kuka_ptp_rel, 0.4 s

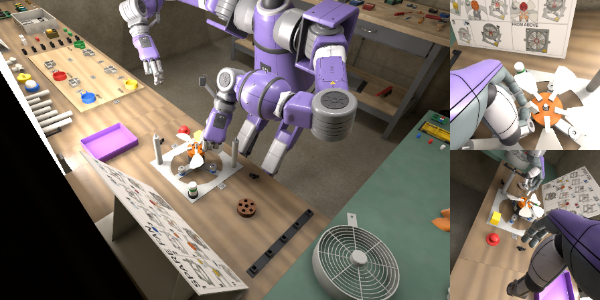R joints 141 87 -121 122 116 -61 -46, 362 -259 194, 0 0 -100, 28 96 0, 70, tips 15 4 125, 24 89 125, 6 89 125, -10 40 66. L joints 103 42 -97 131 52 -88 137, 407 70 113, -4 -38 -92, -76 -58 28, 0, tips 18 -35 106, 19 -55 108, 7 -44 67, -10 -42 59. Torso joints 471. Base. Camera 841 566 727, -52 -49 -70, -72 70 4

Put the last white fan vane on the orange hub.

R: PTP_REL {A1 -0.01, A2 -0.06, A3 -0.01, A4 0.04, A5 -0.04, A6 0.05, A7 0.09}
R: GRIP(69.9)
L: PTP_REL {A1 -0.95, A2 0.01, A3 -0.54, A4 -0.23, A5 -1.30, A6 0.44, A7 0.17}
